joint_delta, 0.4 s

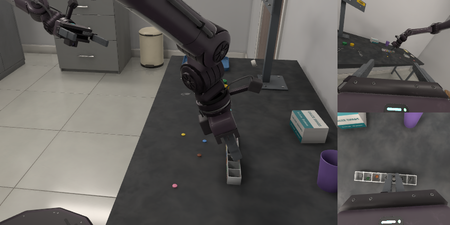R joints 17 79 -52 96 -38 -30 -52, 425 -491 36, 31 -24 -92, -60 -80 0, 8. L joints 9 63 -54 107 -16 40 -129, 356 67 172, 14 -99 -7, -92 -16 37, 110. Torso joints 804. Camera -45 -871 464, 53 70 -49, 80 -60 -1

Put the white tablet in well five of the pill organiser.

R500500500500500500500518
